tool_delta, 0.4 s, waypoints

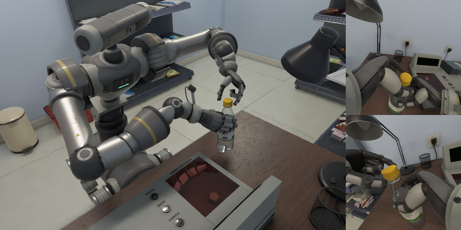R 161 518 698, 68 47 57, 64 0 -77, 47, tips 13 11 104, 18 67 105, 4 73 106, -10 73 102, -23 66 91. L 157 447 701, -47 61 -64, -79 3 61, 29, tips 13 -10 104, 12 -68 105, 5 -36 62, -8 -34 55, -18 -33 50. Camera 661, -3 58 82, 100 6 0

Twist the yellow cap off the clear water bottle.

R495501502499500500485t497547480i499474493m501481496r501492499l501497500 L501499501495470510501t500500500i500500500m500500499r500500500l500500499
